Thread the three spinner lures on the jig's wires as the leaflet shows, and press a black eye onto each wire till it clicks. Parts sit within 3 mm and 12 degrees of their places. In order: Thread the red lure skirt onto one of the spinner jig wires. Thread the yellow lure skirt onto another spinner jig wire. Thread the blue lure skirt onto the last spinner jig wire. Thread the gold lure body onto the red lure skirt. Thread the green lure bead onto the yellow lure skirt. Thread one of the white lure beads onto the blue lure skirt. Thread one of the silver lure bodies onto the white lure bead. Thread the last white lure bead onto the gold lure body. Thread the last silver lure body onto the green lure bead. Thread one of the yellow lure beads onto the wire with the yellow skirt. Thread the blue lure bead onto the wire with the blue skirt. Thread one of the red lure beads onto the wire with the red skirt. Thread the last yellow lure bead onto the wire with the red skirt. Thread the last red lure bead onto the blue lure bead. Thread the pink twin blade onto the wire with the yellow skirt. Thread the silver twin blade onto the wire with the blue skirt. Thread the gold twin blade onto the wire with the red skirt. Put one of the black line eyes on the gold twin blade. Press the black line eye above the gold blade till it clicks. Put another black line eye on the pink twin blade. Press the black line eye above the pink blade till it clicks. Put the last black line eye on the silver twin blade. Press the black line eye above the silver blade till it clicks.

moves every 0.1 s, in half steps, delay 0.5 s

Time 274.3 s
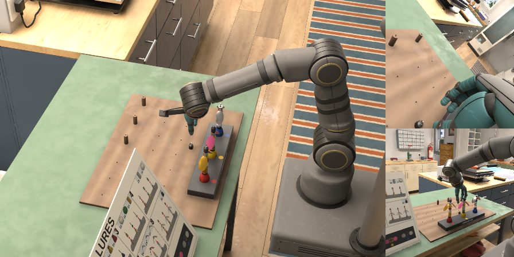C542 R506786567500600500514500599023t512522605i520557606m505557606e577710542

R500510502
R500524502
R500540502
R500550500
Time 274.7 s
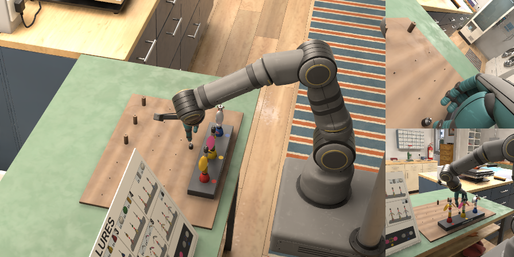C542 R506789567500600500523500597023t512522605i520557606m505557606e575711542

R500548500
R500542500t500506500i500495500m500497500
R500530502t500508500i500493500m500494500
R500518502t500508499i500493499
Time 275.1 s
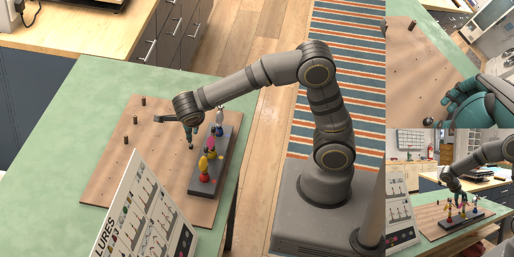C542 R506792567500600500523500597023t512522605i520557606m505557606e573712543

Rt500507499i500492499m500494499
Rt500506500i500493500m500494500
Rt500503500m500495500
Rt501502499i499499499m500499499
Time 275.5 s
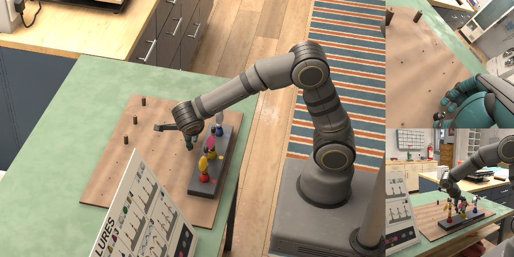C542 R506799567500600500523500597016t512525605i520554606m505555606e570713543

R500502500t501507497i499498498m500498498
Rt501508497
R500492500500498500500t501509498i499496499m500496499
R500476502500494500500
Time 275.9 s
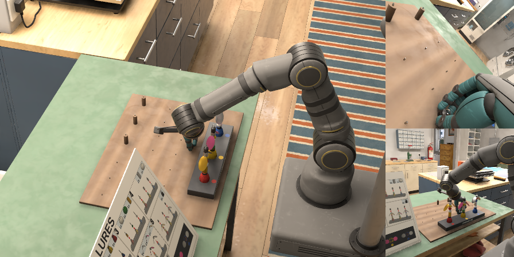C542 R506800567500600500523500597006t512530605i521547606m505549606e570713543

R500456502500484500500t500507498
R500442502500470500500
R500432502500458500500
R502428500500452500500
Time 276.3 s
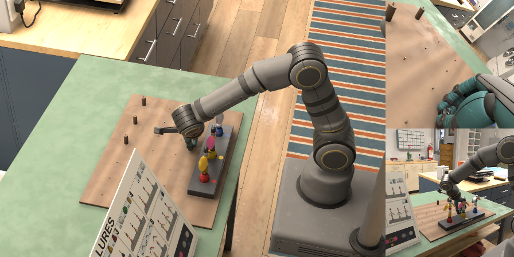C542 R506800567500600500523500597005t513532604i521548605m505550605e570713543

R503426503500450500500
R507426504500448500500
R513428507500448500500
R520430511500448500500
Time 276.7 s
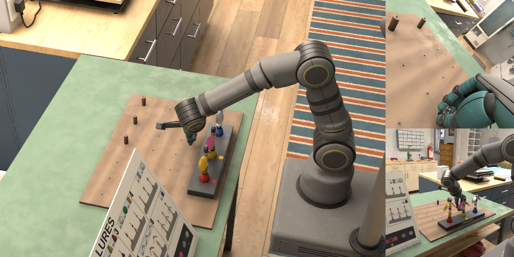C542 R506792567500600500510500599004t512532605i520547606m505549606e576711542

R525432514500448500500
R531434518500448500500
R537440519500448500500
R542446522500448500500
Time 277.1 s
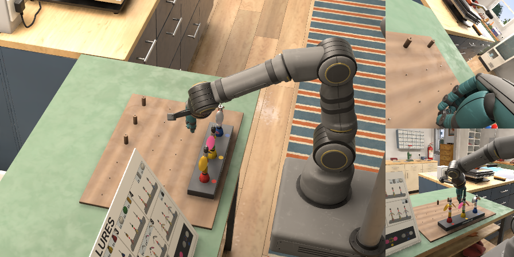C542 R507781567500600500482500598004t512532605i520547606m505549606e588708541

R550454524500448500500
R555462528500448500500
R555472528500450500500
R553482527500456500500
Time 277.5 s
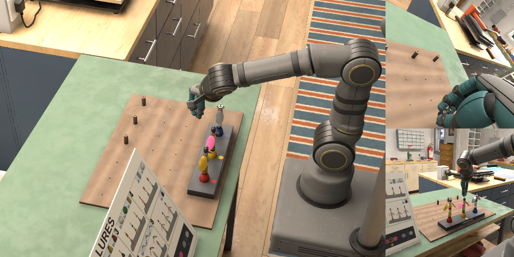C542 R511770569500600500455500589004t512532605i520547606m505549606e602708539

R540492522500466498500
R525496514
R511500507500490498500
hold
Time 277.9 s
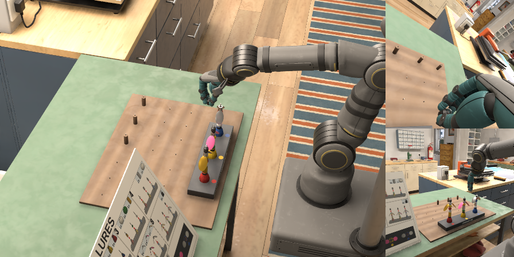C542 R520764573500600500432500573004t512532605i520547606m505549606e616711539

hold
hold
R500508502
R500518500
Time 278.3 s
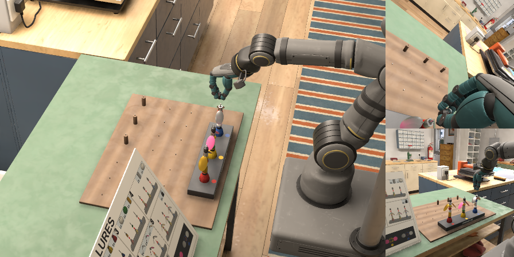C542 R525763576500600500422500562004t512532604i520547606m505549606e623713540

R500526500
R500528500
R500526502
R500522502t501505499i499497499
R498516501t500502500i500499500m500499500
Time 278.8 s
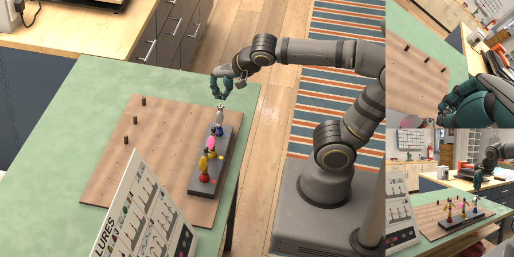C542 R525764576500600500422500562004t512532604i520547606m505549606e623713540

Rt500499500i500501500m500501500
Ri500502500m500502500
Rt500499500i500502500m500503500
Rt500498500i500503500m500503500
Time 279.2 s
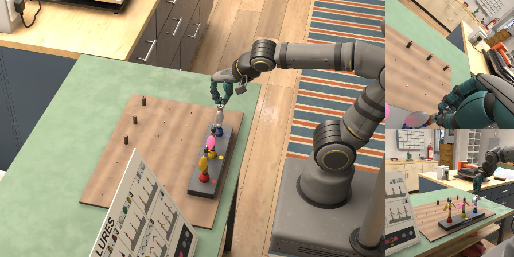C542 R525768576500600500422500562004t512532605i520547606m505549606e622713540

Rt500495500i500506500m500505500
Rt500495499i500504499m500502499
Rt501497499
hold
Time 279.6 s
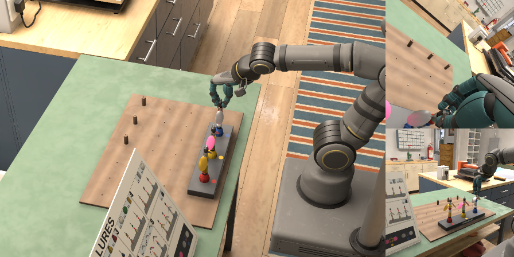C542 R525769576500600500422500562008t512529605i520549606m505551606e622713540

hold
R500494502
R500488502
R500486502
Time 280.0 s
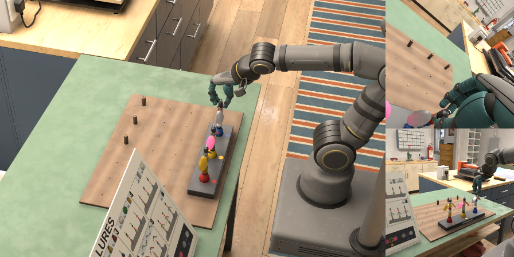C542 R525769576500600500422500562016t512525604i520553605m505554605e622713540

hold
R498496500
hold
hold
hold
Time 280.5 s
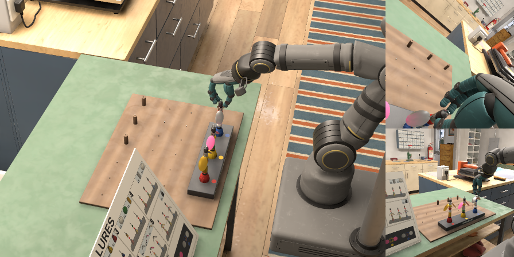C542 R525768576500600500422500562016t513525604i520554605m505554605e622713540

Rt500501500i500499500m500499500
Rt500503500i499499500
Rt500501500m500498500
Rm500499500
Rt500504499i500498500m500498499
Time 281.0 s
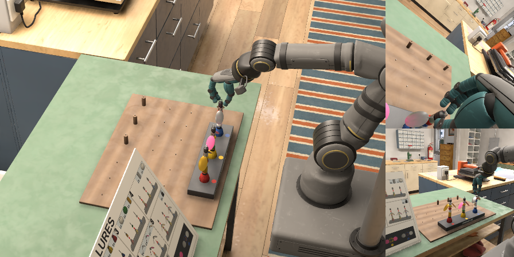C542 R525767576500600500422500562014t513526604i520553605m505553605e622713540

Rt500499500i500501500m500501500
Rt500503500i500499500m500499500
Rt500506498i500498499m500497499
Rt501509498i500496499m500495499
Rt500499501i500500501m500500501
Rt500495502i500498501m500497501
Rt499493502i500498501m500502501
R498504501i500495500
R500508502i500495500
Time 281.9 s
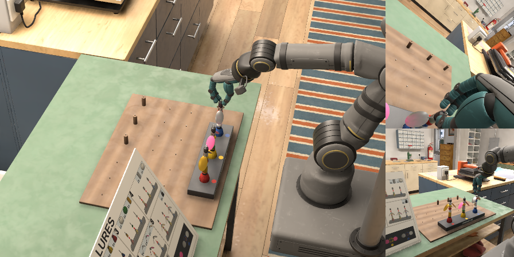C542 R525767576500600500422500562005t513532603i520550604m505549604e622713540

R500512502i500495500
R500514502t500503500i500499500m500499500
R500512502t501508498i499498498m500497499
Rt501511497i499496498m500495498
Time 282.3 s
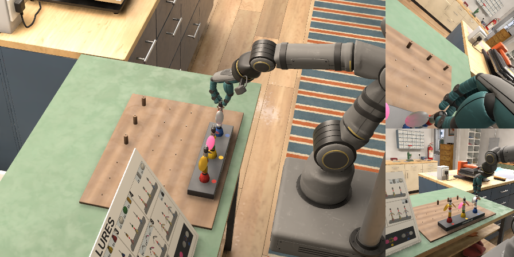C542 R525767576500600500422500562009t513527605i520548605m505550605e622713540

hold
Rt500506498m500497499
hold
hold
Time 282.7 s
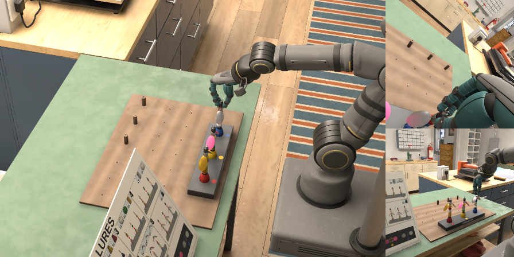C542 R525769576500600500422500562007t513528605i520546606m505550605e622713540

Rt500503499i499498499m500499499
Rt501500500i500501500m500500499
Rt500499500m500501500
Rt500499500i500502500m500502500
Rt500498500i500502500m500503500
Rm500502500
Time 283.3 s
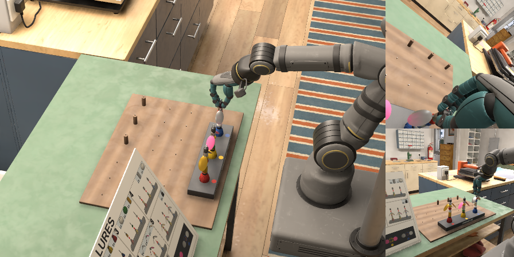C542 R525769576500600500422500562004t513530604i520545605m505549605e622713540

Rm500501500
Rt500501500m500499500
Rt500501500
hold
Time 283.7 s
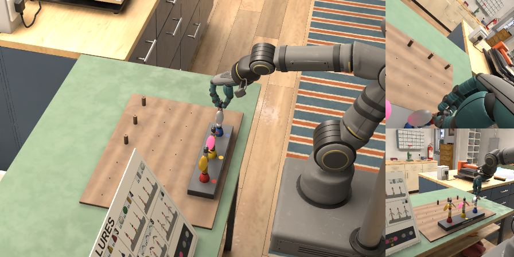C542 R525769576500600500422500562008t513528604i520547605m505550604e622713540

Rt500504500i500495500m500497501
Rm500497501
Ri500494500m500496501
Rt500499500i499500499
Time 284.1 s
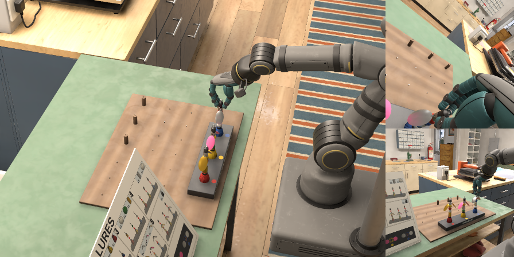C542 R525770576500600500422500562009t513528604i520549605m505551604e622713540

Rt500504499i499497499m500499499
R498496500
R500492500
hold
hold
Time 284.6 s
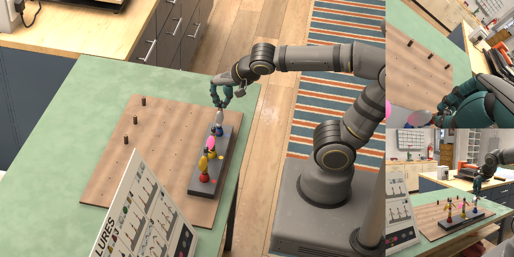C542 R525769576500600500422500562005t513529605i521546606m505549606e622713540

Rm500498499
R498500501
hold
R498498501t501505498i499496498
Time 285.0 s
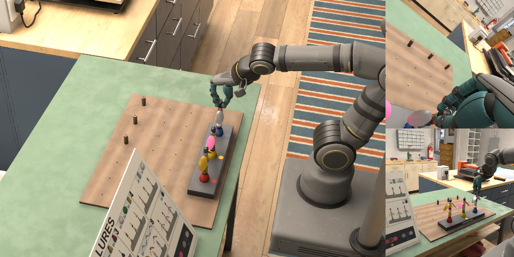C542 R525769576500600500422500562005t512530605i521546606m505549605e622713539

R500490502t501507498m500497499e504502509
R500482502
R500474502t502507498
R498474501
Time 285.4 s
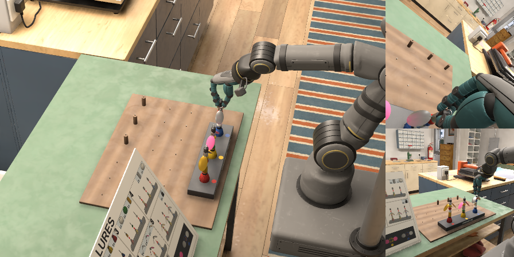C542 R525769576500600500422500562005t512530605i521546606m506549605e622713540

R498480500t501504499i499497499m499498499
Rt501504499
hold
hold
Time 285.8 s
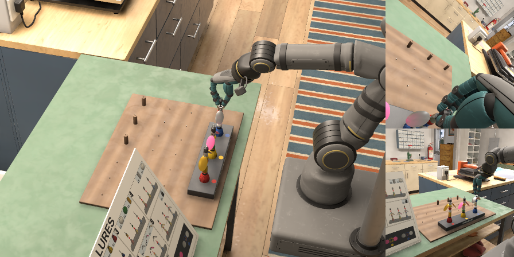C542 R525767576500600500422500562004t512530604i521545605m506549605e623713541

hold
R498508501
R498516501
R498524501
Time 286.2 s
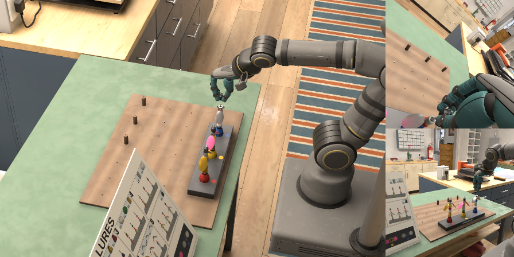C542 R525764576500600500422500562005t513530604i521546606m505549605e623713541

R498526501
R498524501
R498520501t501503499i499497499m500499500
Rt500501500i500499500
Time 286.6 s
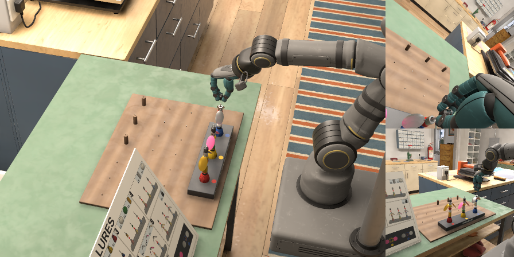C542 R525765576500600500422500562005t513530604i521546606m505549605e623713541

R500506502t500499500i500501500m500501500
Rt500499500i500502500
Rt500498500i500502500m500503500
Rt500498500i500503500m500503500
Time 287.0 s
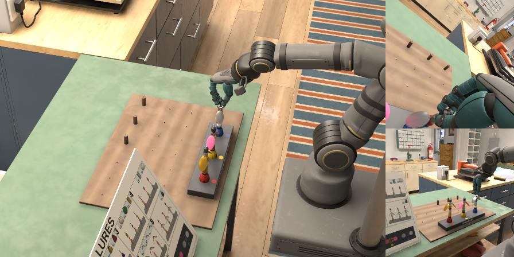C542 R525769576500600500422500562005t513530604i521546606m505549605e622713540

Rt500496500i500504500m500504500
Rt500498500i500506500m500502500
hold
Ri499503500
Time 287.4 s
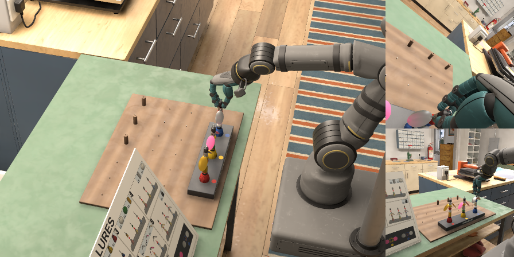C542 R525769576500600500422500562008t513528605i521547606m505550605e622713540

hold
R500492502
R500486502
R500484500
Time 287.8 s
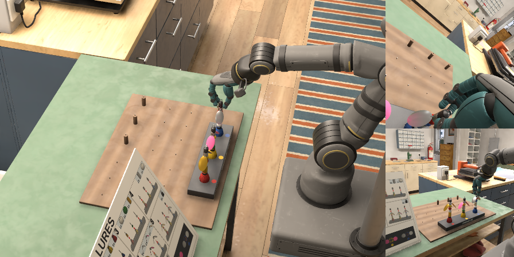C542 R525769576500600500422500562015t512525605i521553606m505553605e622713540

hold
hold
hold
hold
Rt500502500i500497500m501498500
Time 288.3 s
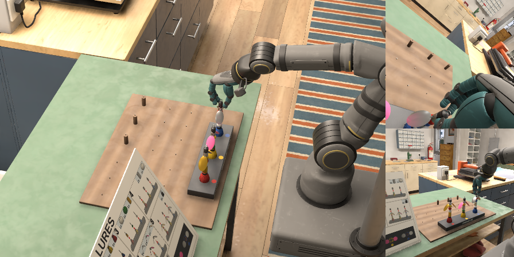C542 R525768576500600500422500562015t513525605i520554606m505553605e623713540

Rt500504499i500497499m500499499
Rt500503500i500497500m500498500
Rt500505500i500494500m500496500
Ri500496500
Rt500504500i500494500m500496500
Rt500500499i500494500m500495500
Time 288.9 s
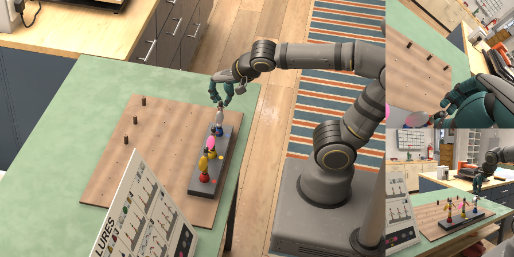C542 R525767576500600500422500562014t513526605i520553606m505552605e623713540

Rt500503499i500498499m500499499
Rt501507498i499497498m500498499
R500502502t501508498i499499498
Rt501508498i499498499m500497499
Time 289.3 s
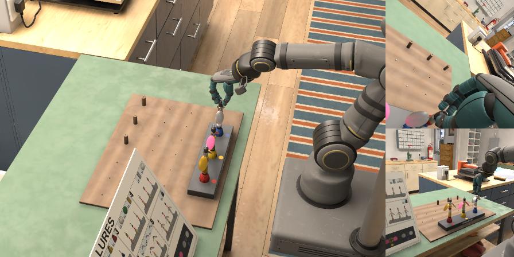C542 R525767576500600500422500562006t513530605i520548606m505549605e623713540

R500506502t500506498
R498512501
R498516501
R498520501
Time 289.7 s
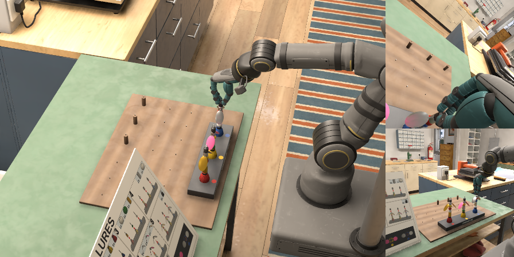C542 R525767576500600500422500562002t513532604i520545605m505548605e623713540

hold
R500518502
hold
Rt500508498m500496498
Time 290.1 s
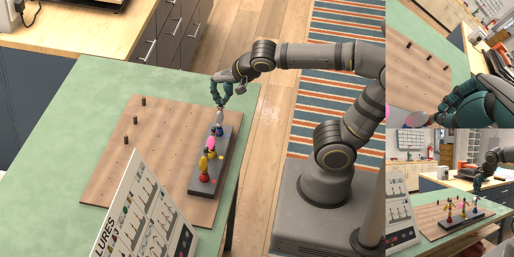C542 R525767576500600501422499562002t513533604i520545605m505548605e623713540

Rt500510497i499497499
hold
R500508502t500506498i500498499m500497499
R500502502t500499500i501500500m500500501
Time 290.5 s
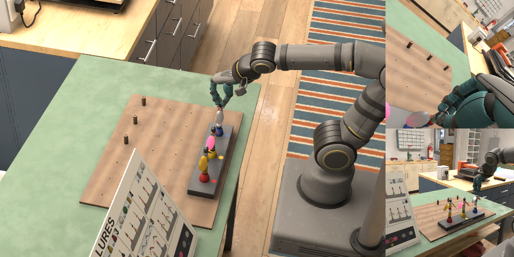C542 R525768576499600501422499562003t513531604i520546605m505548605e623713540

Ri500501500m500501500
R500508502t500498500i500502500m500502500
R500510502t500498500i500503500m500503500
Rt500504499i499498500m500498500
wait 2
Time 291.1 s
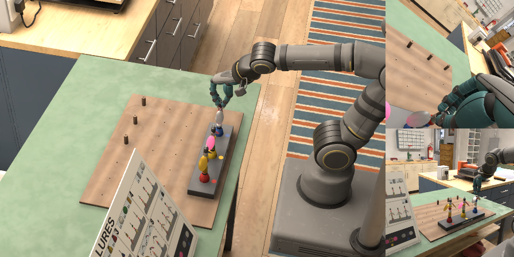C542 R525768576500600501422499562005t513530604i520546605m505549605e623713540

R498494501
R500492502
hold
hold
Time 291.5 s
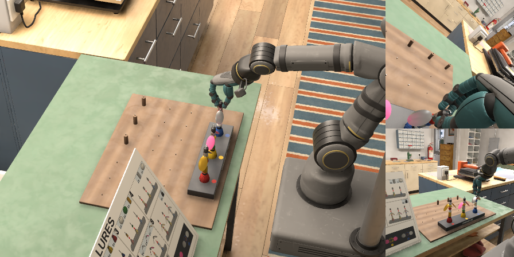C542 R525770576500600500422500562007t513529604i520548606m505550605e622713540

hold
hold
R498500501t500502499i500498499m500499499
Rt500501500i500499500m500500501
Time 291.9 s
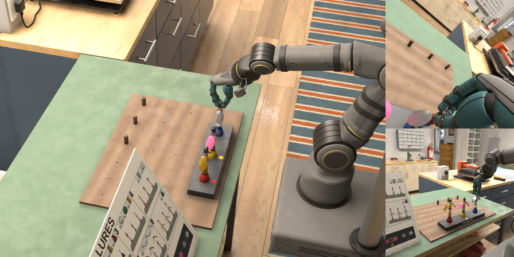C542 R525769576500600500422500562006t513529604i520547606m506549605e622713540

R500488502t500499500i500501500m500501500
R500472502
R502444500t500499500i500502500m500502500
R506422499t500501500i499500500m500500499
R520408494t500495500i500507500m500505500
R533410491t500498500i500503500m500502500
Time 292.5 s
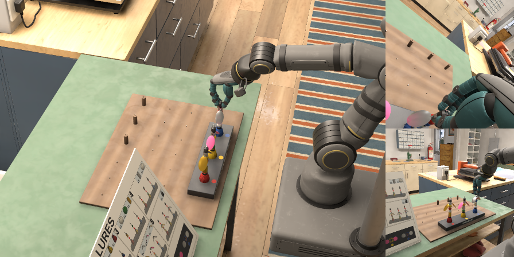C542 R525769576500600500422500562008t513528605i520548606m506550606e622713540

R533432491t500492500i500508499m500507500
R522460495t500489500i500511499m500511500
Rt500484500i500516500m500515500
R502496500t500482500i500518500m500518500
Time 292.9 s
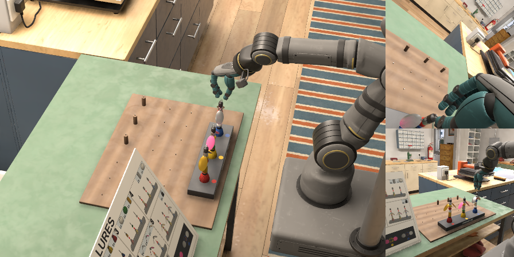C542 R526758576500600500422500562010t513528605i520550606m506551605e624714540

Rt500485500i500515500m500514500
hold
hold
hold
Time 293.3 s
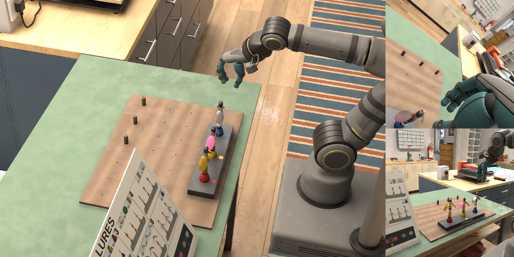C542 R531750574500600500422500562032t513517605i520562605m506562606e628716540

hold
hold
hold
hold
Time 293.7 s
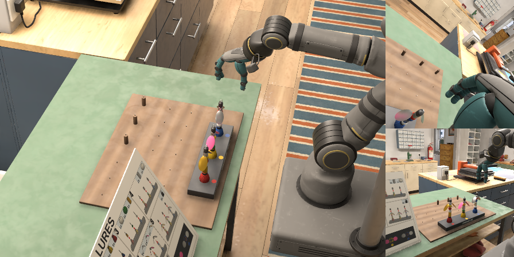C542 R531750574500600500422500562061t513503605i520576606m506576606e628716540

hold
hold
hold
hold
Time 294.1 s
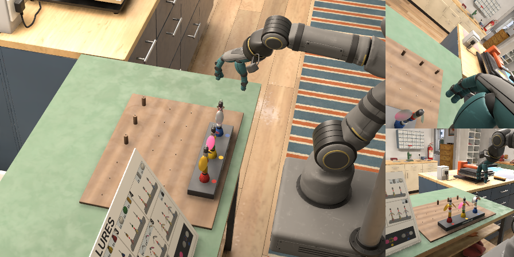C542 R531750574500600500422500562062t513502605i520576605m506576606e628716540

hold
hold
hold
hold
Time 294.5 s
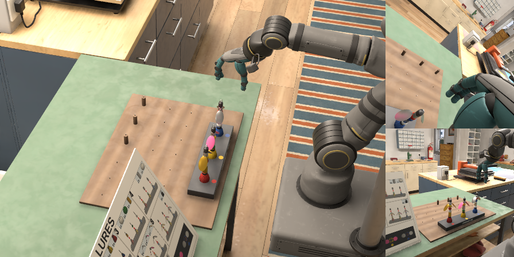C542 R531750574500600500422500562062t513502605i520576605m506576606e628716540

done
